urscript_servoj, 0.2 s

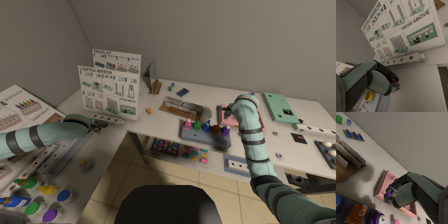R joints 23 22 1 113 45 -123 77, 495 -318 136, 1 0 -100, 88 -47 1, 7, tips 13 29 104, 20 49 106, 6 49 106. L joints 34 82 -51 126 59 -89 121, 418 363 113, 0 1 -100, -86 -51 -1, 5, tips 14 -30 104, 20 -45 105, 5 -51 105. Torso joints 292. Base. Head 0 45. Camera 113 1 617, 65 0 -76, 0 -100 0
servoj([0.4047, 0.3854, 0.0145, 1.9649, 0.7838, -2.1415, 1.3389]) # right
rq_move(232) # right
set_thumb([0.013, 0.029, 0.104]) # right
set_index([0.020, 0.049, 0.106]) # right
set_middle([0.006, 0.049, 0.106]) # right
servoj([0.5878, 1.4279, -0.8863, 2.2052, 1.0293, -1.5612, 2.1095]) # left
rq_move(238) # left
set_thumb([0.014, -0.030, 0.104]) # left
set_index([0.020, -0.045, 0.105]) # left
set_middle([0.005, -0.051, 0.105]) # left
set_torso([0.292])
set_base([0.000, 0.000, 0.0000])
set_head([0.0013, 0.7860])

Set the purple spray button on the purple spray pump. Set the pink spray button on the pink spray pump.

servoj([0.3473, 0.3310, 0.0831, 2.1051, 0.8349, -2.3177, 1.4015]) # right
rq_move(255) # right
set_thumb([0.013, 0.035, 0.103]) # right
set_index([0.019, 0.045, 0.104]) # right
set_middle([0.005, 0.045, 0.104]) # right
servoj([0.6256, 1.4394, -0.8737, 2.2189, 1.0425, -1.4656, 1.9384]) # left
rq_move(255) # left
set_thumb([0.014, -0.036, 0.102]) # left
set_index([0.020, -0.044, 0.105]) # left
set_middle([0.005, -0.047, 0.103]) # left
set_torso([0.291])
set_base([0.000, 0.000, -0.0005])
